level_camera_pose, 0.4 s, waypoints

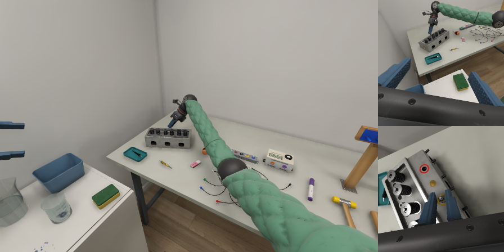R -114 547 933, -59 81 6, 42 24 87, 17. L -532 307 434, 69 39 61, 51 33 -79, 110. Camera 636, 0 51 86, 100 -1 0
R471637483441581506542524587017 L367577358569539561551533421110

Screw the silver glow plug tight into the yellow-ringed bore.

R471637483437577494523526594017
